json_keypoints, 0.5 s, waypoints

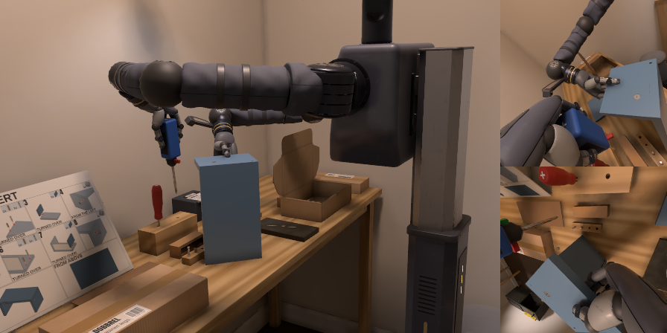R 456 76 270, -79 62 1, 9 12 -99, 9, tips 17 35 123, 22 60 125, 5 58 125, -13 56 121, -27 56 109. L 568 190 337, -3 -9 -100, 2 100 -9, 36, tips 14 -19 124, 24 -70 125, 7 -70 125, -10 -43 56, -22 -42 51. Base. Camera -384 1145 569, 56 -79 -23, -82 -57 -4
{"right": {"points": [550.6, 1.8, 269.2, 454.7, 73.8, 284.6, 457.2, 77.4, 255.5], "thumb": [17.0, 34.7, 123.5], "index": [21.6, 60.4, 124.8], "middle": [5.1, 57.9, 124.7], "ring": [-12.6, 55.5, 121.3], "little": [-27.3, 56.0, 109.0]}, "left": {"points": [571.2, 200.6, 456.1, 568.5, 217.3, 334.1, 567.4, 161.9, 339.2], "thumb": [14.2, -19.3, 124.2], "index": [24.2, -69.7, 125.2], "middle": [7.2, -70.2, 124.9], "ring": [-9.8, -42.7, 56.0], "little": [-22.0, -41.8, 50.9]}, "base": [0.0, 0.0, 0.000]}

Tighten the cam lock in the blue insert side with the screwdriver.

{"right": {"points": [549.8, 1.9, 267.7, 454.3, 74.5, 277.7, 456.0, 76.7, 257.9], "thumb": [22.0, 72.6, 102.5], "index": [20.3, 44.1, 118.5], "middle": [5.1, 44.8, 117.7], "ring": [-11.8, 49.6, 118.6], "little": [-27.2, 55.8, 109.0]}, "left": {"points": [498.2, 215.8, 560.1, 499.8, 231.7, 439.4, 500.2, 190.6, 441.0], "thumb": [18.0, -58.1, 110.2], "index": [21.6, -50.1, 119.2], "middle": [5.8, -51.3, 117.0], "ring": [-9.9, -42.1, 56.1], "little": [-21.7, -41.8, 50.9]}}
